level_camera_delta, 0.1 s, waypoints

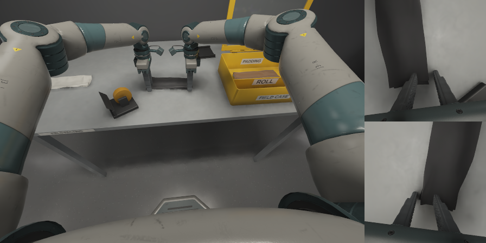R 40 519 607, 0 100 -6, -2 6 100, 40. L -177 519 604, 0 100 -6, 2 -6 -100, 40. Base. Head -6 54. Camera 1386, 0 82 58, 100 0 0

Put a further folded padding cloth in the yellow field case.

R501502500499500500499 L500504499499500500499 B496499500
